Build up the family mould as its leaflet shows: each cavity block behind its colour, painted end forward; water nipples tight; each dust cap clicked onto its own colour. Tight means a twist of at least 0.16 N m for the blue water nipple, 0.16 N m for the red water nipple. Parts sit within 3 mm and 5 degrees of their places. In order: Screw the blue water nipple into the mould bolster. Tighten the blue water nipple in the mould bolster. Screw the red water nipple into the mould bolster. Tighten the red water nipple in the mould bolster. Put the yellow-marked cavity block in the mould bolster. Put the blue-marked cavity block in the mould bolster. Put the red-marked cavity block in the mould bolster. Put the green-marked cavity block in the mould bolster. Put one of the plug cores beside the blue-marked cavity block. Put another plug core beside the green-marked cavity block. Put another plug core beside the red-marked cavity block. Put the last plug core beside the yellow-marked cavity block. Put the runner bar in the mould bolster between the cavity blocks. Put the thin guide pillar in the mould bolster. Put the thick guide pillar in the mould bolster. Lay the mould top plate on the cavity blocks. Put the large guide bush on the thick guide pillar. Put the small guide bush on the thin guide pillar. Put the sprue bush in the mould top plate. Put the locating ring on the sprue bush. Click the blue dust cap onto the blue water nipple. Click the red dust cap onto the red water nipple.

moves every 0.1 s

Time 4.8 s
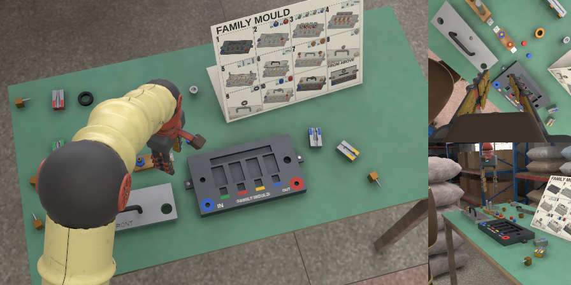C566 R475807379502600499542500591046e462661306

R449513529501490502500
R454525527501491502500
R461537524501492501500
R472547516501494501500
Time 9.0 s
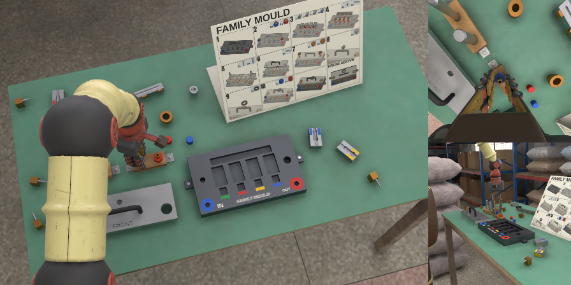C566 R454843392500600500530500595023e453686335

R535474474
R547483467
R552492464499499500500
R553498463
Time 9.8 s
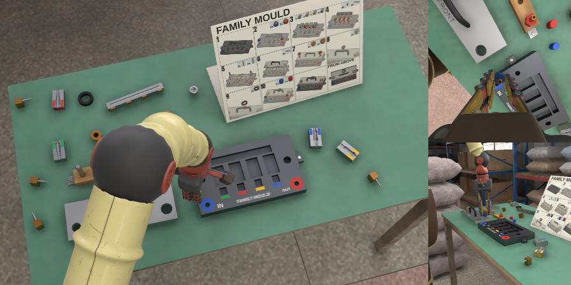C566 R494837364499600501528499596023e476675317

R520509484499500499500
R508507493
hold
hold
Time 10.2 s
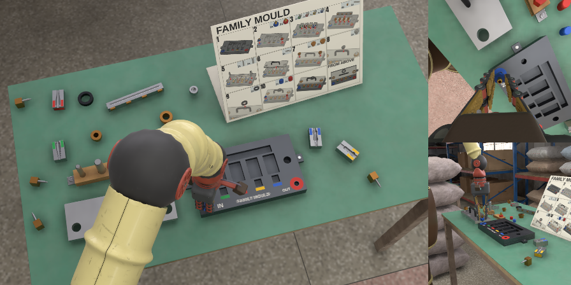C566 R499840361500600500528500596023e480677317

R500498498
hold
hold
R500504500
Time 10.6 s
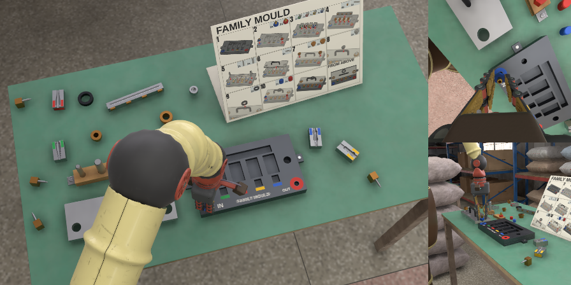C566 R499840360500600500528500596023e480677317

R500509501
R500510500
R500506500
R500502499
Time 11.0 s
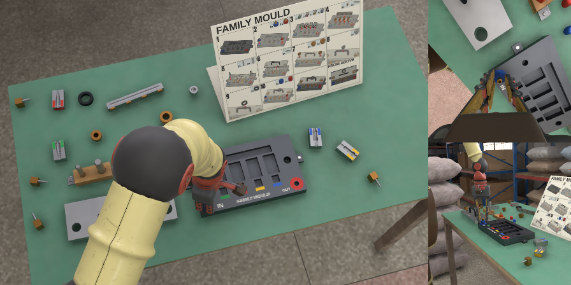C566 R499843361500600500528500596023e481680320

hold
hold
R500501499500514500500
R500500499500530500500
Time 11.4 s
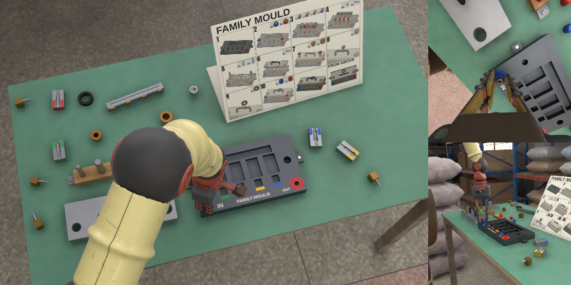C566 R499843361500600500535500594023e481680320

R500500499500544500500
R500500499500554500500
R500500499500559500500
R500500499500560500500
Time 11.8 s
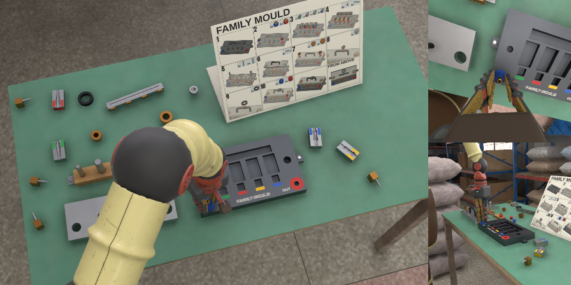C566 R499844361500600500590500544023e481680320

R500500499500560500500
R500500499500560500500
R500500499500560499500
R500500499500560499500
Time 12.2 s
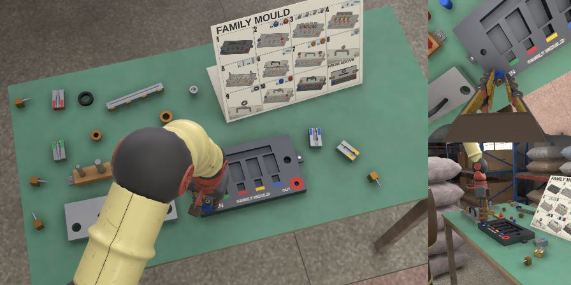C566 R500844361500600500595500469023e481680320

R500500499500560500500
R500500498500560500500
R500499498500560499500
R500499498500560499500
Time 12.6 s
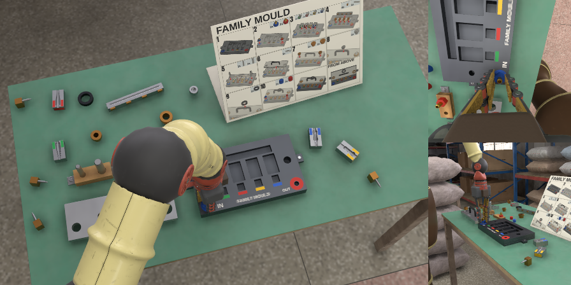C566 R500844361500600500525500403023e481680320

R500499498500560500500
R500499498500560500500
R499499499500560499500
R499499499500560499500
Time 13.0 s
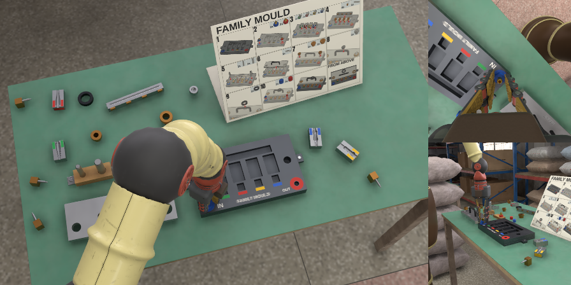C566 R500844361500600500440500420023e481680320

R499499499500560500500
R499499499500557500500
R499499499500547499500
R500499499500535500500
